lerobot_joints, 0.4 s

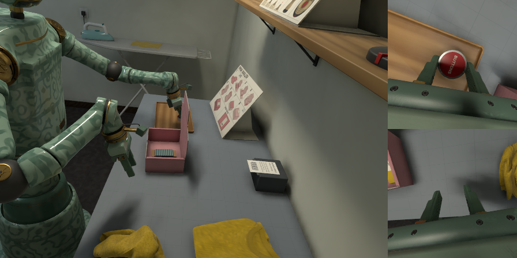R joints 43 55 -44 128 87 -115 93, 439 -260 136, 34 0 -94, 1 -100 0, 44. L joints 55 25 -43 69 62 -93 61, 643 261 62, 38 5 -92, 12 -99 0, 52. Torso joints 339. Base. Camera 508 -962 695, 14 86 -49, 99 -10 11
{"right_j1.pos": 42.6, "right_j2.pos": 54.6, "right_j3.pos": -44.1, "right_j4.pos": 127.7, "right_j5.pos": 86.9, "right_j6.pos": -114.6, "right_j7.pos": 92.6, "right_grip.pos": 40, "left_j1.pos": 55.2, "left_j2.pos": 25.1, "left_j3.pos": -43.1, "left_j4.pos": 69.2, "left_j5.pos": 61.7, "left_j6.pos": -92.9, "left_j7.pos": 60.7, "left_grip.pos": 47, "t1.pos": 338.7, "forward.pos": 0.0, "left.pos": 0.0, "turn_left.pos": 0.0}

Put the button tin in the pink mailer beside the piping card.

{"right_j1.pos": 42.6, "right_j2.pos": 54.6, "right_j3.pos": -44.1, "right_j4.pos": 127.7, "right_j5.pos": 86.9, "right_j6.pos": -114.6, "right_j7.pos": 92.6, "right_grip.pos": 40, "left_j1.pos": 51.1, "left_j2.pos": 33.6, "left_j3.pos": -43.6, "left_j4.pos": 86.1, "left_j5.pos": 72.9, "left_j6.pos": -96.9, "left_j7.pos": 50.9, "left_grip.pos": 38, "t1.pos": 339.0, "forward.pos": -0.2, "left.pos": 0.0, "turn_left.pos": 0.0}
